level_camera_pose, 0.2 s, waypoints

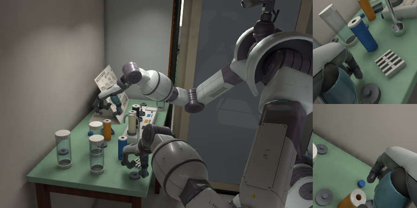R -215 522 1224, 1 100 0, -98 1 18, 32, tips 24 22 135, 24 94 137, 9 54 93. L -56 638 915, -3 100 2, 76 4 -65, 29, tips 24 -24 133, 25 -92 135, 9 -54 93. Base. Camera 663, 2 34 94, 100 -6 0
R446630556501600500402501518032t500500500i500500500m500500500 L486659479497600502576504435029t500500500i500500500m500500500 B500500500

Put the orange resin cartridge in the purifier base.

R445636556500600500402500518032i500501500 Lt500500499
